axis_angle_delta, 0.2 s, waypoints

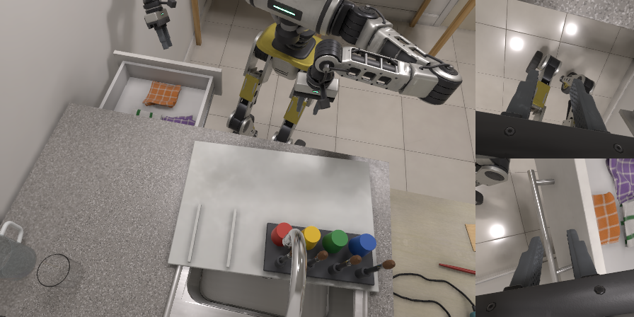R 241 -404 141, 29 50 -81, 83 30 48, 30. L 324 208 267, 0 0 -100, 33 -94 0, 39. Base. Camera 920 300 1011, -41 -22 -89, -52 85 3

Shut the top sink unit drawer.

right position: -0.2 0.1 -2.4; rotation: 0.23 -0.97 0.03 1.3
left position: 0.0 0.0 0.0
base: 0.0 0.0 0.0
